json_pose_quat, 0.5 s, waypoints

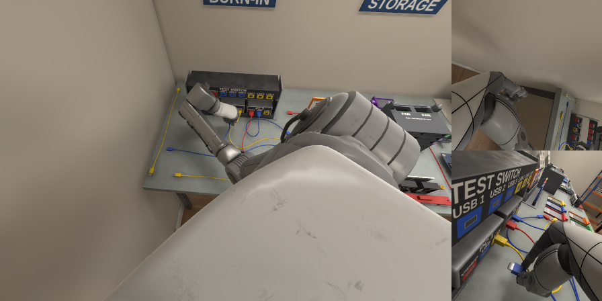R 487 -490 58, 10 -16 -98, -80 -60 2, 2, tips 16 37 134, 17 63 136, 7 49 67, -11 47 60. L 207 228 51, 33 -93 15, -67 -11 74, 104, tips 9 10 133, 25 -112 135, 6 -113 135, -11 -113 131. Base. Head -47 59. Camera 100 -49 751, 36 -38 -85, -73 -69 0
{"right": {"position": [0.487, -0.490, 0.058], "rotation": [0.051, 0.892, -0.442, 0.081], "gripper": 0.002, "thumb": [0.016, 0.037, 0.134], "index": [0.017, 0.063, 0.136], "middle": [0.007, 0.049, 0.067], "ring": [-0.011, 0.047, 0.060]}, "left": {"position": [0.207, 0.228, 0.051], "rotation": [0.655, 0.638, -0.126, 0.385], "gripper": 0.104, "thumb": [0.009, 0.010, 0.133], "index": [0.025, -0.112, 0.135], "middle": [0.006, -0.113, 0.135], "ring": [-0.011, -0.113, 0.131]}, "base": [0.000, 0.000, 0.000], "head": [-0.814, 1.022]}

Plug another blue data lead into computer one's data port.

{"right": {"position": [0.486, -0.497, 0.056], "rotation": [0.053, 0.892, -0.441, 0.082], "gripper": 0.000, "thumb": [0.018, 0.056, 0.127], "index": [0.021, 0.042, 0.127], "middle": [0.007, 0.050, 0.066]}, "left": {"position": [0.206, 0.227, 0.051], "rotation": [0.655, 0.637, -0.123, 0.387]}, "base": [0.000, 0.000, 0.001]}
